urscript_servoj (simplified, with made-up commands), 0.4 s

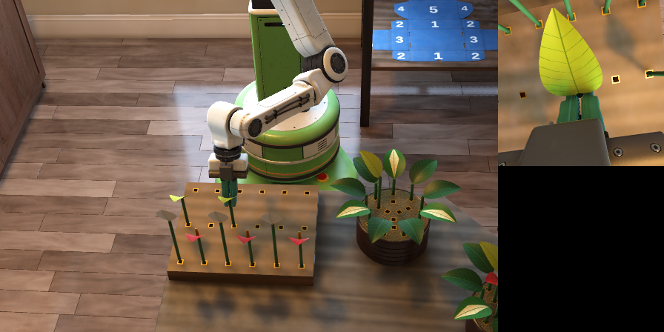R joints -63 35 91 106 -23 -86 -36, 779 -60 898, 36 0 -93, 0 -100 0, 8. Torso joints 583. Base. Camera 2089 247 2351, -70 -13 -71, -11 99 -8
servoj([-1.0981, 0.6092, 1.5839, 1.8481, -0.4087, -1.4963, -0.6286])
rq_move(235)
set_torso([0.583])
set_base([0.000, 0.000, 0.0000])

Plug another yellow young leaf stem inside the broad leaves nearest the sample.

servoj([-1.0923, 0.6147, 1.5716, 1.8635, -0.4159, -1.5157, -0.6309])
rq_move(255)
